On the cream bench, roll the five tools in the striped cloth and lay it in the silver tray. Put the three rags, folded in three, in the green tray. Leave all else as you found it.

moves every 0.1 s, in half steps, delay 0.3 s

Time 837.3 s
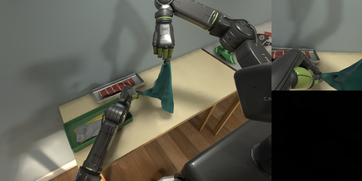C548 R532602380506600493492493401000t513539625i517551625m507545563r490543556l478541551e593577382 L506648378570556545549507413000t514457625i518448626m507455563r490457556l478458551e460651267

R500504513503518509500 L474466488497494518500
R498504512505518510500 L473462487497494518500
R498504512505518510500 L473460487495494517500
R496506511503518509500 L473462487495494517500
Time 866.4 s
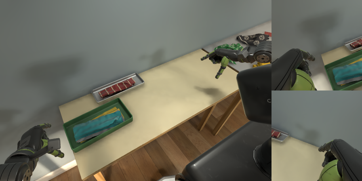C548 R591631404461592507458475587071t515488623i515605624m507543574r490540566l479539559e683606338 L432631311513592537556524421072t515512623i515395624m507457574r490460566l478461559e458574202

hold
hold
hold
hold
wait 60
done
